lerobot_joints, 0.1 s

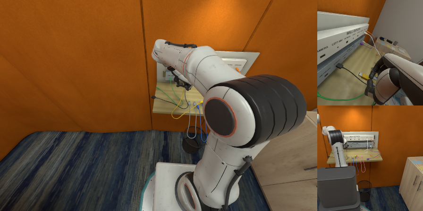R joints -21 7 96 -72 104 92, 584 33 984, 20 -4 -98, -5 -100 3, 0, tips 25 56 154, 26 77 156, 10 64 89, -15 61 79, -31 59 72. Torso joints 353. Base. Camera 19 162 1418, 67 4 -74, 7 -100 0
{"j1.pos": -21.1, "j2.pos": 7.4, "j3.pos": 96.1, "j4.pos": -72.4, "j5.pos": 104.0, "j6.pos": 91.6, "grip.pos": 0, "thumb_x.pos": 24.5, "thumb_y.pos": 55.6, "thumb_z.pos": 153.8, "index_x.pos": 26.3, "index_y.pos": 77.0, "index_z.pos": 155.7, "middle_x.pos": 9.5, "middle_y.pos": 64.1, "middle_z.pos": 89.3, "ring_x.pos": -14.7, "ring_y.pos": 61.0, "ring_z.pos": 79.4, "little_x.pos": -31.2, "little_y.pos": 59.3, "little_z.pos": 71.9, "t1.pos": 353.4, "forward.pos": 0.0, "left.pos": 0.0, "turn_left.pos": 0.0}

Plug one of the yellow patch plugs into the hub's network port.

{"j1.pos": -21.9, "j2.pos": 14.4, "j3.pos": 91.2, "j4.pos": -71.1, "j5.pos": 102.4, "j6.pos": 94.2, "grip.pos": 0, "thumb_x.pos": 25.6, "thumb_y.pos": 63.2, "thumb_z.pos": 150.5, "index_x.pos": 28.1, "index_y.pos": 70.7, "index_z.pos": 152.5, "middle_x.pos": 9.5, "middle_y.pos": 63.5, "middle_z.pos": 89.6, "ring_x.pos": -15.1, "ring_y.pos": 61.5, "ring_z.pos": 79.0, "little_x.pos": -30.3, "little_y.pos": 58.9, "little_z.pos": 72.3, "t1.pos": 353.4, "forward.pos": 0.1, "left.pos": 0.0, "turn_left.pos": 0.0}
